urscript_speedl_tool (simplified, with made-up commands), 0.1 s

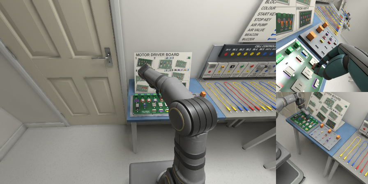R 144 456 465, 1 100 0, 100 -1 3, 1, tips 13 31 104, 13 50 105, 6 38 52. Base. Camera 550, 0 67 74, 100 0 0

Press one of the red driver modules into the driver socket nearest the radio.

speedl(in_tool([0.068, -0.212, 0.040, 0.00, 0.00, 0.00]), a=5)
rq_move(255)
set_thumb([0.000, 0.000, 0.000])
set_index([0.000, 0.000, 0.000])
set_middle([0.000, 0.000, 0.000])
set_base([0.000, 0.000, 0.00])
